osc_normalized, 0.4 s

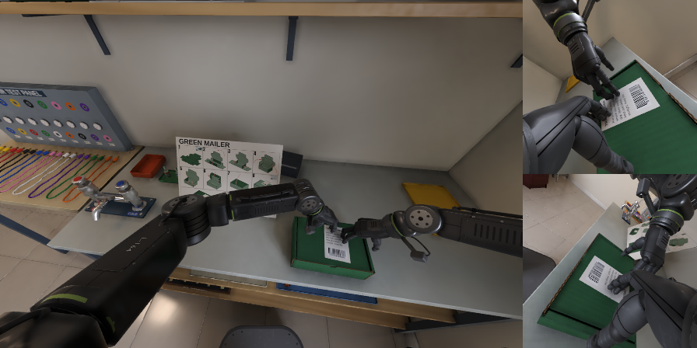R 368 -314 93, -4 -8 -100, 39 92 -9, 74, tips 12 -4 104, 20 82 106, 5 83 105, -8 34 55, -18 33 50. L 417 -201 92, 0 7 -100, -7 99 7, 75, tips 13 4 104, 18 -83 106, 4 -83 105, -11 -84 102, -24 -83 88. Base. Head 0 45. Camera 133 -2 644, 71 0 -71, 0 -100 0

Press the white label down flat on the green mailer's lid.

[-0.001, -0.001, -0.009, 0.000, 0.000, 0.000, -0.85, 0.000, 0.000, 0.000, 0.000, 0.000, 0.000, 0.000, 0.000, 0.000, 0.000, 0.000, 0.000, 0.000, 0.000, 0.000, 0.000, 0.000, 0.000, 0.000, 0.000, 0.000, -0.89, 0.000, 0.000, 0.000, 0.000, 0.000, 0.000, 0.000, -0.008, -0.002, 0.000, 0.000, 0.000, 0.000, 0.000, 0.000, 0.000, 0.000, 0.000, 0.000, 0.000]
